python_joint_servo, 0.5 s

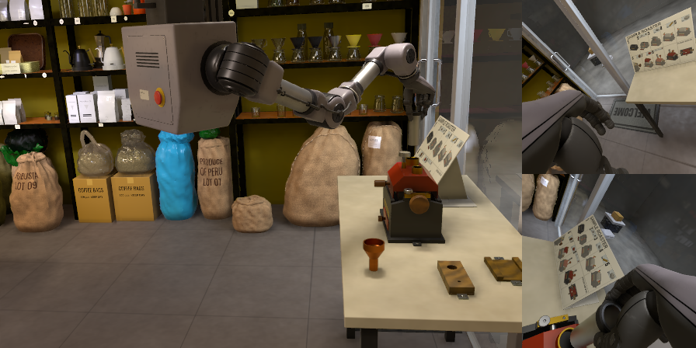R joints 61 -9 58 -8 -82 4, 742 -182 362, 0 -1 -100, 100 2 0, 28, tips 14 24 124, 22 68 125, 5 66 125, -12 43 55, -28 40 51. L joints 30 50 125 52 -105 27, 490 410 432, 0 0 -100, -100 0 0, 55, tips 15 -12 124, 24 -82 125, 5 -82 125, -11 -40 66, -27 -38 59. Torso joints 548. Base. Camera -661 -1195 662, 58 77 -27, 79 -61 -5
right.servo_j([1.061, -0.165, 1.014, -0.144, -1.438, 0.065])
right.gripper.move(0.028)
right.move_thumb(0.014, 0.024, 0.124)
right.move_index(0.022, 0.068, 0.125)
right.move_middle(0.005, 0.066, 0.125)
right.move_ring(-0.012, 0.043, 0.055)
right.move_little(-0.028, 0.040, 0.051)
left.servo_j([0.515, 0.868, 2.179, 0.904, -1.833, 0.472])
left.gripper.move(0.055)
left.move_thumb(0.015, -0.012, 0.124)
left.move_index(0.024, -0.082, 0.125)
left.move_middle(0.005, -0.082, 0.125)
left.move_ring(-0.011, -0.040, 0.066)
left.move_little(-0.027, -0.038, 0.059)
torso.move(0.548)
base.move(0.000, 0.000, 0.000)

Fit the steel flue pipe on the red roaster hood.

right.servo_j([1.037, -0.129, 0.982, 0.032, -1.380, -0.165])
right.gripper.move(0.013)
right.move_thumb(0.016, 0.045, 0.118)
right.move_index(0.021, 0.057, 0.122)
right.move_middle(0.005, 0.056, 0.121)
left.servo_j([0.516, 0.868, 2.178, 0.904, -1.833, 0.472])
